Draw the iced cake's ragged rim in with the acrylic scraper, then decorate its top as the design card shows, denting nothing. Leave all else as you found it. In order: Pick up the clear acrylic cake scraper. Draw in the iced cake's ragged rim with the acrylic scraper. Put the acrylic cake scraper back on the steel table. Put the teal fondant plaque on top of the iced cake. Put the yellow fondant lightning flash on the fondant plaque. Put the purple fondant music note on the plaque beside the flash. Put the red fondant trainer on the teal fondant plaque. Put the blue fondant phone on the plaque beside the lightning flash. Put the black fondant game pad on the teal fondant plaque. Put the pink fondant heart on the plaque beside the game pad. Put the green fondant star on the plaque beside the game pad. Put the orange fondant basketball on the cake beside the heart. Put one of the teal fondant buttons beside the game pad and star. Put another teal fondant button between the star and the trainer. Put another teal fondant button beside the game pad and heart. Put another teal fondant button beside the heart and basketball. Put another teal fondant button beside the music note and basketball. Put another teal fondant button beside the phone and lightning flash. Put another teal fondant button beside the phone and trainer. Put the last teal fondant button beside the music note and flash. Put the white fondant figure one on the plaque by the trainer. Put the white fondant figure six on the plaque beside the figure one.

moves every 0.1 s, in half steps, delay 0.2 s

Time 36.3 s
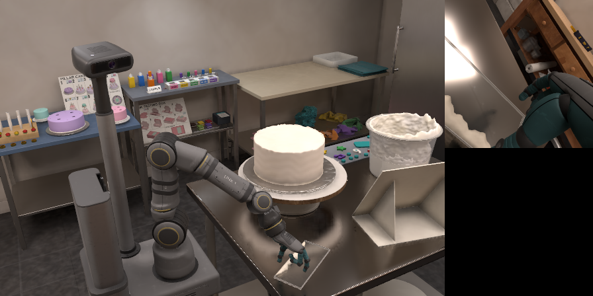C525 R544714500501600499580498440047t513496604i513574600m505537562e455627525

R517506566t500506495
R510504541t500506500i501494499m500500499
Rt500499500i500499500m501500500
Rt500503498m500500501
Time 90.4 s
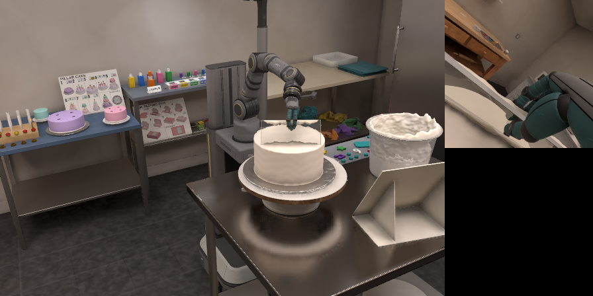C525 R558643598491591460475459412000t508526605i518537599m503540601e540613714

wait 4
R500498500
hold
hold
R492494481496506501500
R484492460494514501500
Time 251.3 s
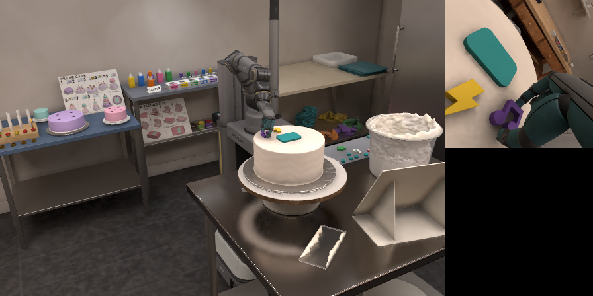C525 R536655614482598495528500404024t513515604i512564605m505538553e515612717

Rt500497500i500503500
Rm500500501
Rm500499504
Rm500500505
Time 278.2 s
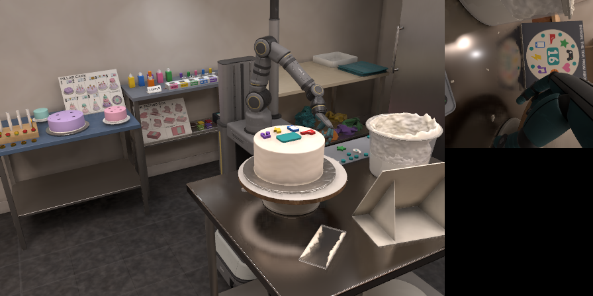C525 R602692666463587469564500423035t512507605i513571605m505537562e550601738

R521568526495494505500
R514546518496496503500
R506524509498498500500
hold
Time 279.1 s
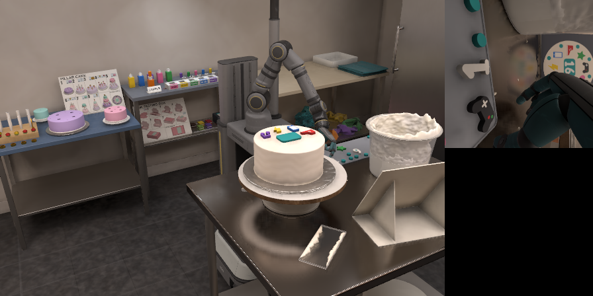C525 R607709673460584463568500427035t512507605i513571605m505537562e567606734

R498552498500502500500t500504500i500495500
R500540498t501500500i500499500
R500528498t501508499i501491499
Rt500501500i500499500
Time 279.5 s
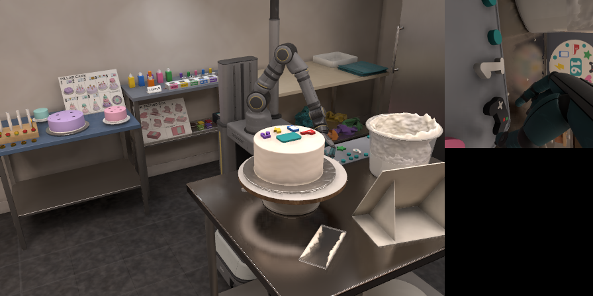C525 R607717673460584463568500426028t513511605i513566605m505537562e573609732

R498506498t500505499i501494499
Rt500499500i500503500
Rt500499500
hold
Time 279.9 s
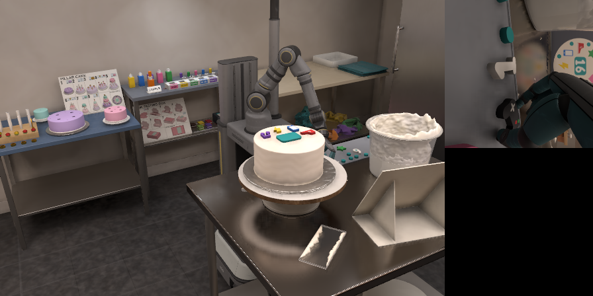C525 R607720673460584463567500426022t513515604i513562605m505537562e576611731

Rt500502500i500498500
Rt500504500i500496500
Rt500505500
Ri500496500
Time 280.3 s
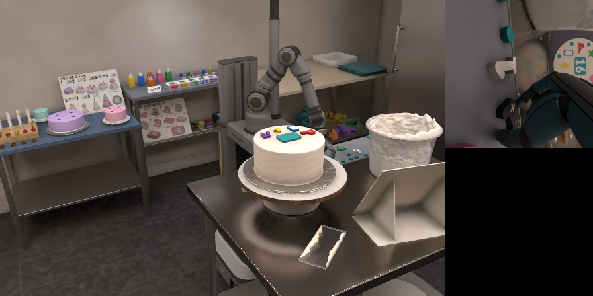C525 R607720673460584463567500426023t513515604i513564605m505537562e576611731

Rt500501500i500496500
Rt500502500i500497500
Rt500505499i500495499m500500498
Rm500500497
Rt501506499
Rt501504500i501497500m500500497
hold
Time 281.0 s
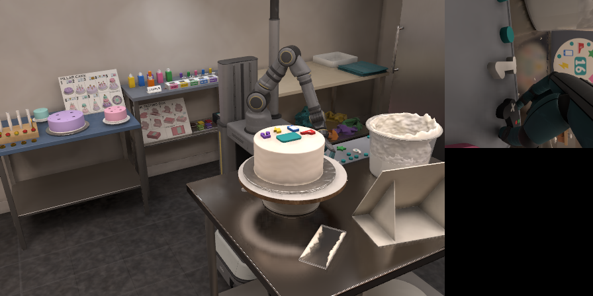C525 R607720673460584463567500426017t512518604i513559605m505537560e576611731

R500492500
R500482500i500496499
R500468498
R498458498
R498450498
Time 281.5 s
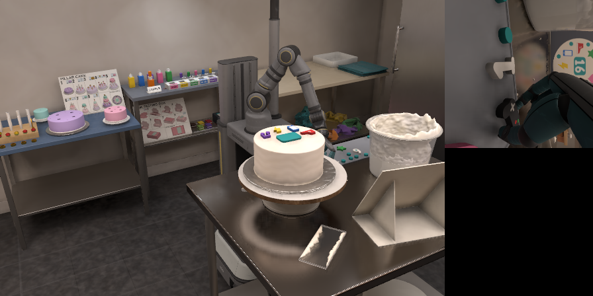C525 R607719673460584463567500426017t513519605i513560606m505537557e575610731

R498448498
R500462498
R500480498
hold
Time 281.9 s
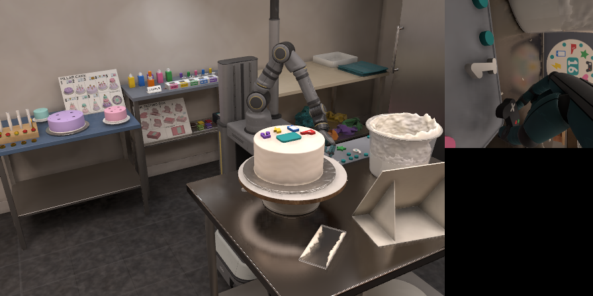C525 R607711673460584463567500426017t513519605i513560605m505537557e568606733

hold
hold
R492482489
R486460480500502500500t499504499
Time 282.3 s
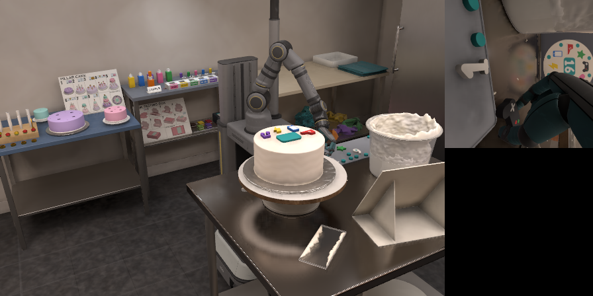C525 R607709673460584463567500426017t513519605i513560605m505537557e566606734

R475432468500504500500
R470412459500506500500
R462394450500508500500
R459382445500508500500
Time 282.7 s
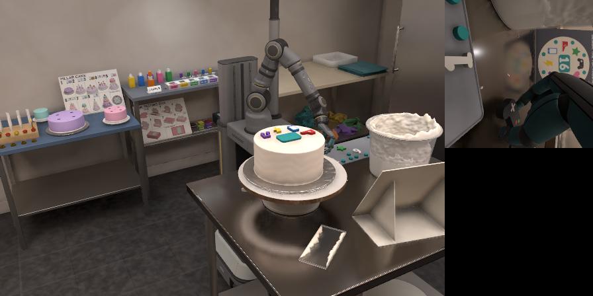C525 R605701670459584464566500425017t512519604i513560605m505537557e562604735

R456378441500508500500
R458374441500508500500t501505499i501495499
R456374441500510502500t501506499i501494499m500500499
R456374441500510502500t501507499m500500498
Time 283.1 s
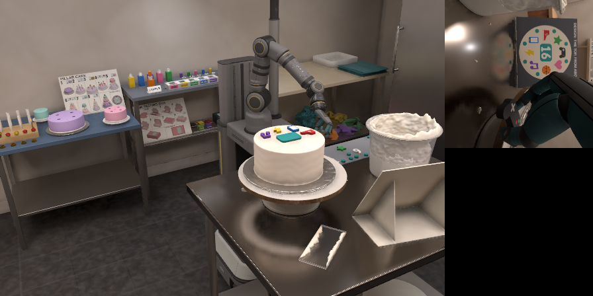C525 R598681661458584466563499422017t512519604i513560605m505537557e548600739

R455378437500508502500t500507499
R456382431500508500500i500493499m500500498
R453398415500508500500
R450420400500510502500i501493499
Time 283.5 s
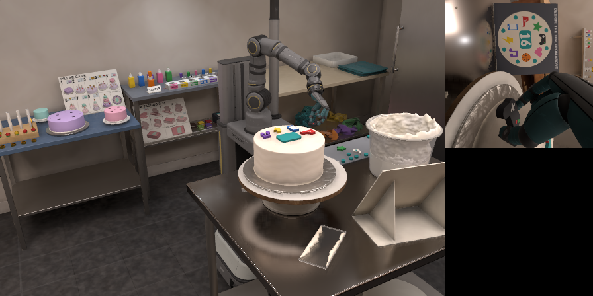C525 R590659650456584469558500419017t512519604i513560605m505537556e542600741

R450452381498508502500
R452476369498508502500
R453494363498508500500
R452500361498510500500
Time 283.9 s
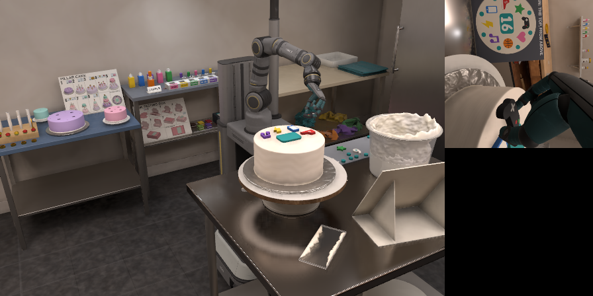C525 R581645633454584471554501416017t512519604i513559605m505537555e547601736

R453504363498508500500
R455506364498508500500
R459514376498506500500
R463524393498506498500
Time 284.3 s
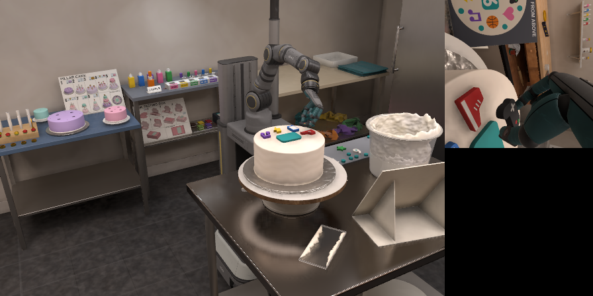C525 R573645609452584474549501413017t512519604i513559605m505537555e558607720

R472536420
R479544445
R490546471
R496538489t501506499i500495499
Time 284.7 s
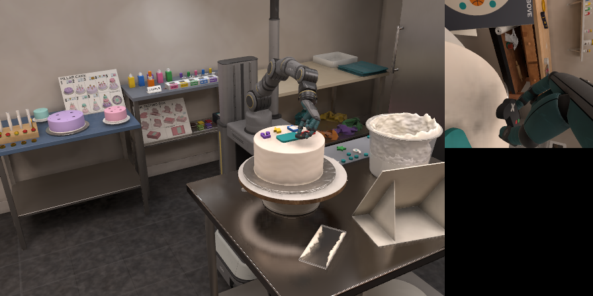C525 R567649591452584476546501411017t512519604i513559605m505537555e560619702

R500522498t501504499i500496499
R500510500m500500501
Rm500500502
hold
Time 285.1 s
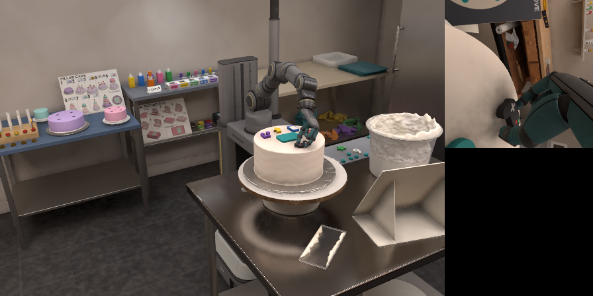C525 R566655589452584475546500411017t512519604i513560605m505537555e560621699

hold
Rt500503500i500497500
Rt500501500i500499500
Rt500499500i500501500m500500499
Rt500499500i500501500
Rt500498500i500502500
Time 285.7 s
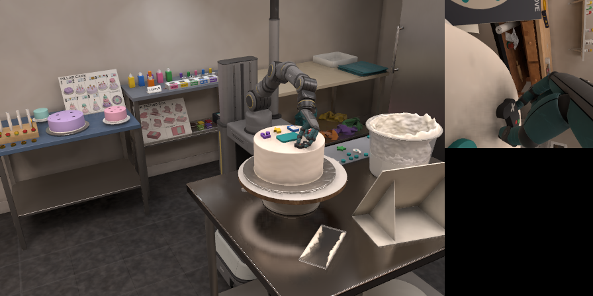C525 R566656589452584475546500411018t512518604i513560605m505537556e560621699

Rt500497500i500503500
hold
Rm500500503
R498496500m500500505
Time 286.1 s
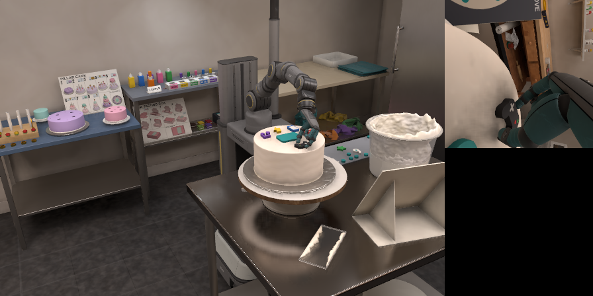C525 R566655589452584475546500411022t512516604i513563605m505537556e560621699

R498482500
R499464506m500500504
R506452531500502500500
R514448562500506500500
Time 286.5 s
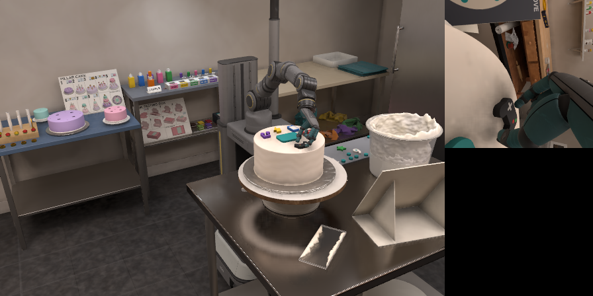C525 R566654589452584475546500411023t512515604i513564605m505537560e560621699

R522460602500514500500
R527474625500520500500
R530488641502524500500
R530494645502526500500
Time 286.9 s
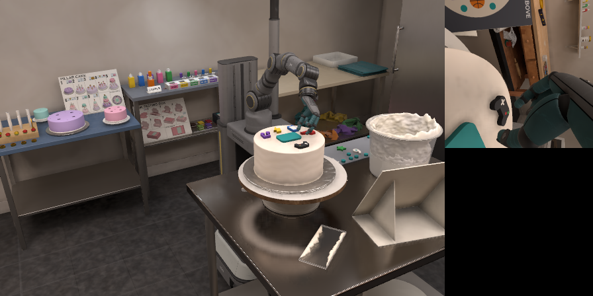C525 R569646601451584477542499409023t512515604i513564605m505537562e561614708

R531496647502526502500
R530500645502526502500
R532510642502526502500
R535526638502528500500
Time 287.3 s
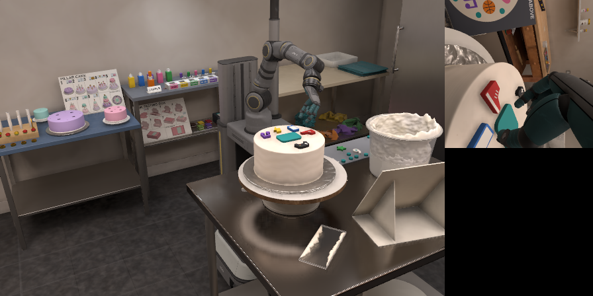C525 R574645627448584484528499404023t512515604i513564605m505537562e558604728

R539552625502528502500
R540578610502526502500
R541602594502526502500
R541614586500526500500
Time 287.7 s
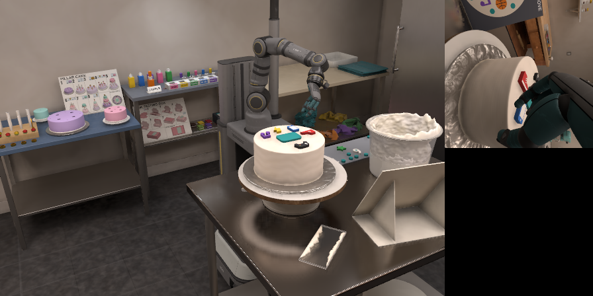C525 R581651650446584493513500401023t512515604i513564605m505537562e548601737

R542620579500526500500
R542620577502526500500
R541620575502526500500e580520503
R541618573502526500500
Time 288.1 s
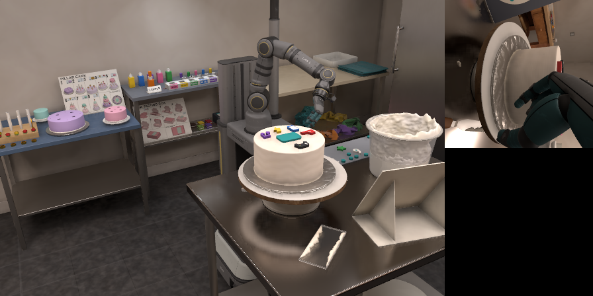C525 R588671666445584501497499400023t512515604i513564605m505537562e553601738

R539614572500524500500
R536610568502522500500
R530598561502520498500
R527584554502518498500
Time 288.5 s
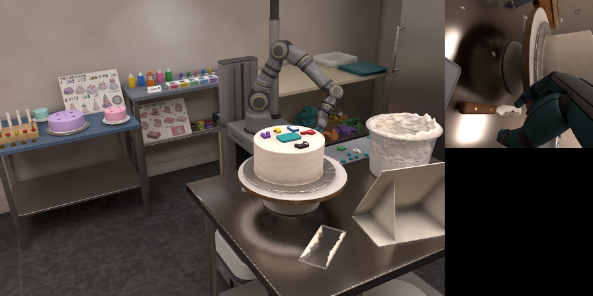C525 R596692680446583509482499402023t512515604i513564605m505537562e568606738

R522564540500514498500
R516550531500510500500
R507530517
hold
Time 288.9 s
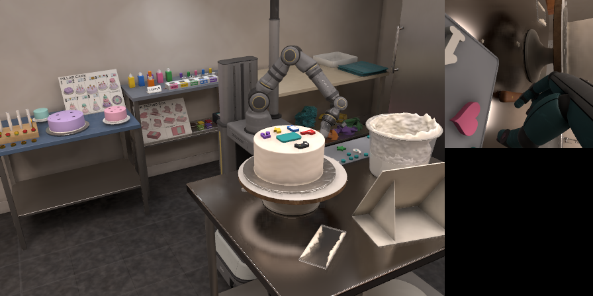C525 R601706689447584515472499404023t512515604i513564605m505537562e580612739

R500502500
hold
hold
R498518498t500495500i500505500
R498538498
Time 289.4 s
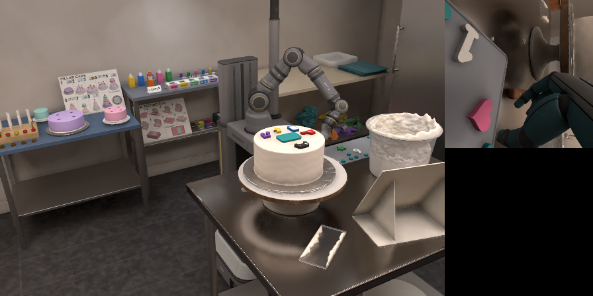C525 R602709691448584516470500405023t512515604i513564605m505537562e583614739

R498552498
R500550498i500502500
R500540498
R500528498
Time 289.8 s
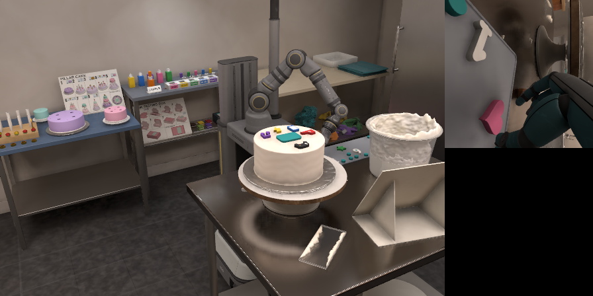C525 R601715691447583516470500404030t512510604i513569605m505537562e586617739

R500514498
R498506498
hold
hold
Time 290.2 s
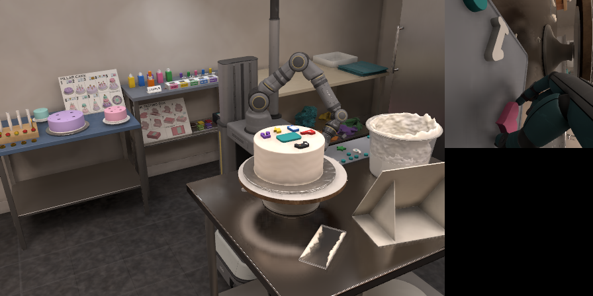C525 R602720691447584516470500404031t512510604i513569605m505537562e589620738

hold
Rt500503500i500497500
Rt500506500i500495500
hold
Rt500505500i500495500
Rt500504500i500494500
Rt501502500i501496500
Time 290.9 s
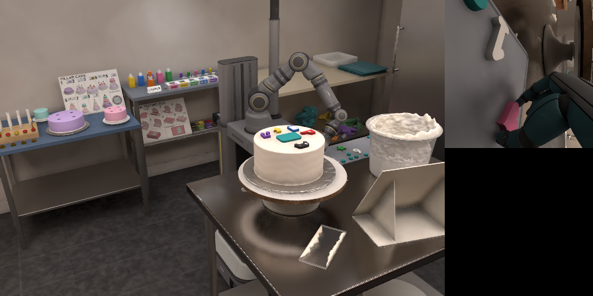C525 R601720691448584516470500404024t512514604i513565606m505537562e589620738

Rt501506499i501493499m500500498
Rm500500497
Rt501509499i501492499
Rm500500497
R500498498
R500492498t500507499m500500497
R500482498
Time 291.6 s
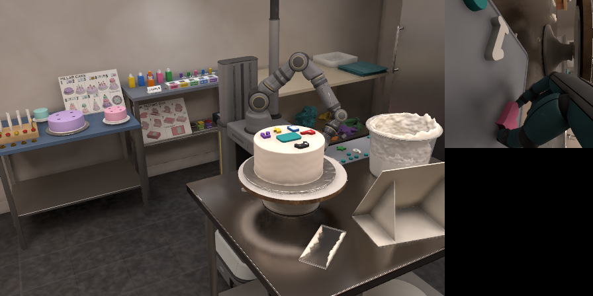C525 R601720691448584516470500404022t513515605i513563606m505537559e589620738

R498468498
R498458498m500500498
R498448498
R498448498
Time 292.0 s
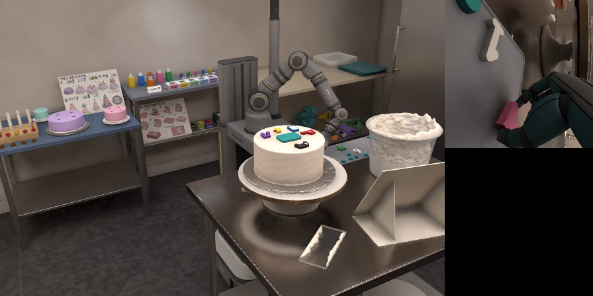C525 R602718691448584516470500405022t512515605i513563606m506537556e588619738

R498462498
hold
hold
hold
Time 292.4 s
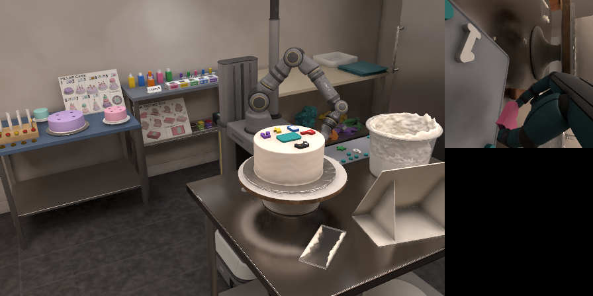C525 R601709691448584516470500405023t512515605i513563606m506537555e583614739

R493482487
R487460474
R475432454
R468414441
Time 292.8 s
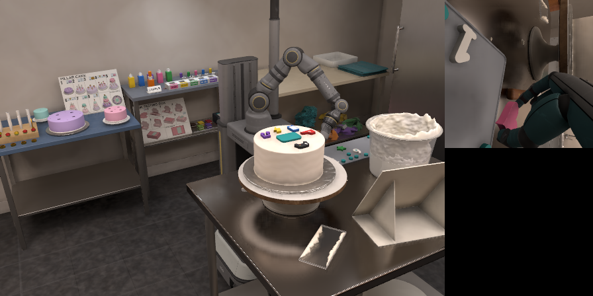C525 R601707690447584516470500404023t512515605i513563606m506537554e582614739

R462396430
R461386424
R458380421t501508499
R456380419500498500500
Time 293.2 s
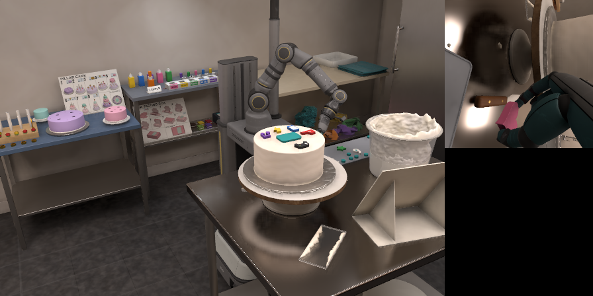C525 R596692680448584516470500405023t512515605i513563606m506537554e574609737

R456382421500486500500
R456382423500470500500
R459384425500454500500
R459388425498442500500
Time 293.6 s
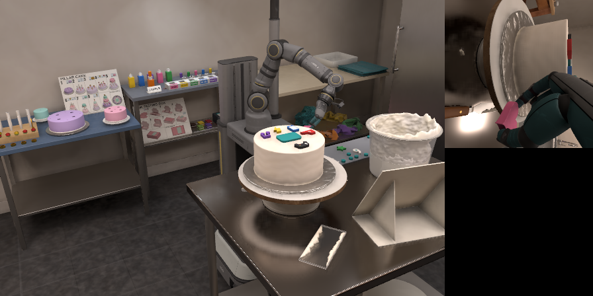C525 R588671666448584514474500403022t513515605i513563606m506537554e564604735

R455400417498436502500
R449414408498434502500
R445440397500434500500
R443462387500434500500
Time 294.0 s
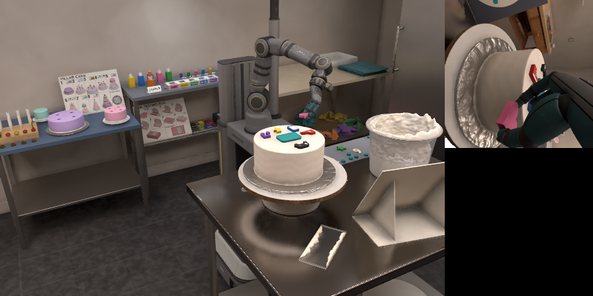C525 R581651652446584495509500400022t513515605i513563606m506537554e550601737

R442484381500432500500
R439496377500432500500
R439502377500434498500
R437502376498436498500
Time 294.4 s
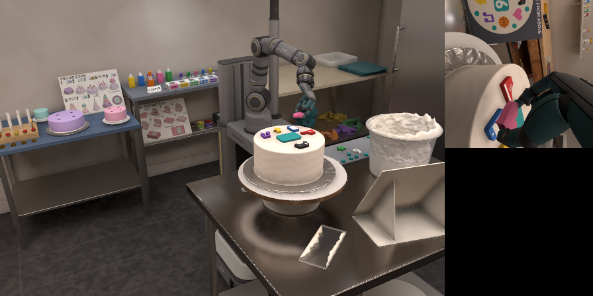C525 R571645632452584475548502412022t513515605i513563606m506537554e546600737

R438502373498436498500
R438504372498436498500
R441512377497442496500
R447520388497450496500
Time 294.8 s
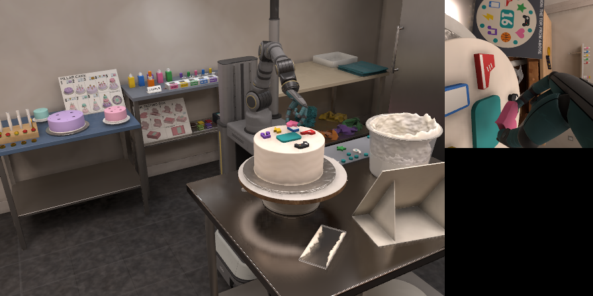C525 R560645610464584459577502436022t513515605i513563606m506537554e552604725

R459536414499466496500
R474546438499480496500
R485550466
R495542485
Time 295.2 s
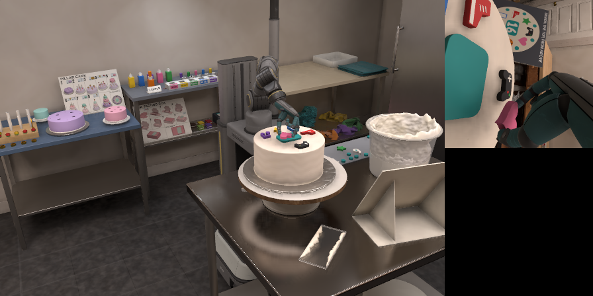C525 R552649592477584451592501460022t513515605i513563606m506537554e548616701

R500528498
hold
hold
hold
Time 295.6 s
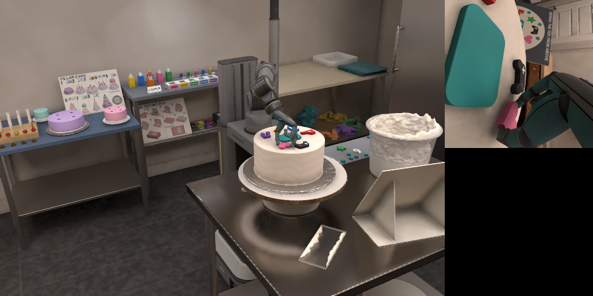C525 R550655589479584450592500462022t513515605i513563606m506537554e546620697

Rt501506499i500494499
Rt500502500i500498500
Rt500499500i500501500
Rt500499500
Rt500498500i500502500
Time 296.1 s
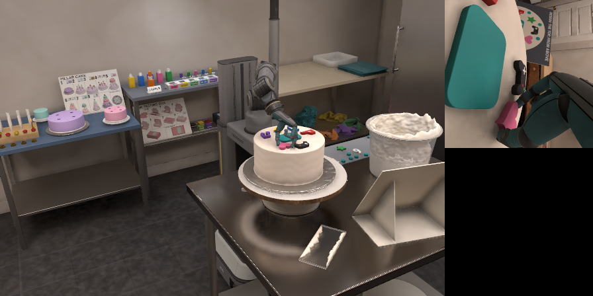C525 R551655589479584450592500462023t513515605i513563606m506537554e546620697

Rt500498500i500502500
Rt500496500i500504500
Rt500497500m500500502
Ri500502500m500500505
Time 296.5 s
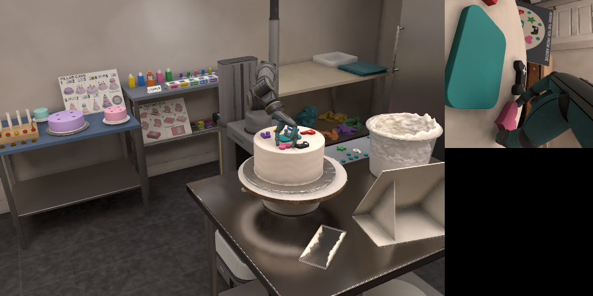C525 R551655589479584450592500462026t513513605i513566606m506537554e546620697

Rm500500505
R500498498m500500505
R500482500
R503466506t500501500m500500502
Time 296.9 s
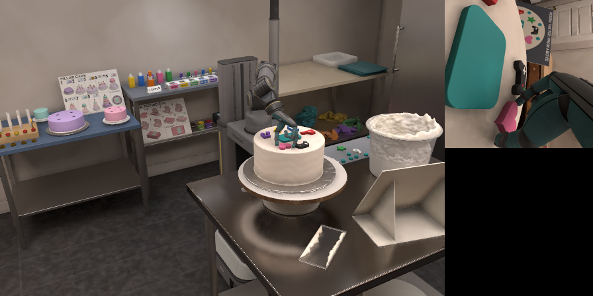C525 R551655589479584450592500462030t513510605i513568606m506537559e546620697

R516450529502504500500
R535448556502506500500m500500501
R556458589506512499500
R571474612507516496500
